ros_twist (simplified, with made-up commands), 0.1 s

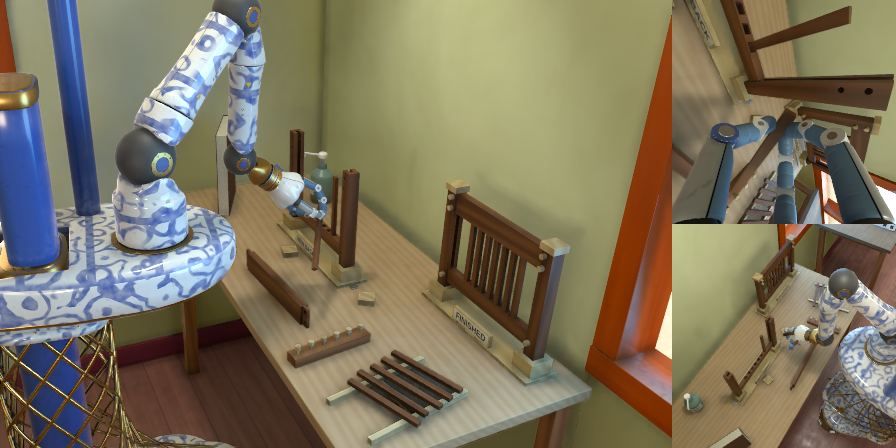R 465 171 916, 78 6 -63, 53 -59 60, 9, tips 0 -18 147, 6 7 144, -7 7 144. Base. Camera -12 -1296 1635, 30 85 -44, 95 -32 4

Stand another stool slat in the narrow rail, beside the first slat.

twist: {linear: {x: -0.042, y: 0.137, z: 0.034}, angular: {x: 0.60, y: -0.30, z: -0.24}}
gripper: {position: 0.000}
thumb: {thumb_x: 0.000, thumb_y: 0.000, thumb_z: 0.000}
index: {index_x: 0.000, index_y: 0.000, index_z: 0.000}
middle: {middle_x: 0.000, middle_y: 0.000, middle_z: 0.000}
cmd_vel: {linear: {x: 0.000, y: 0.000}, angular: {z: 0.00}}
